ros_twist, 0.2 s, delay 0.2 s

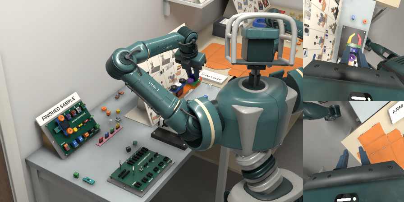R 319 -352 979, 0 0 -100, 100 3 0, 32. L 331 28 1021, 15 -31 -94, -90 -44 0, 22. Base. Camera -950 994 1935, 72 -43 -54, -52 -86 0

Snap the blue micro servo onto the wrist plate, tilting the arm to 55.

right_twist: {linear: {x: 0.000, y: 0.000, z: 0.000}, angular: {x: 0.00, y: 0.00, z: 0.00}}
right_gripper: {position: 0.032}
left_twist: {linear: {x: -0.004, y: 0.007, z: -0.024}, angular: {x: 0.00, y: 0.00, z: 0.00}}
left_gripper: {position: 0.011}
cmd_vel: {linear: {x: 0.000, y: 0.000}, angular: {z: 0.00}}
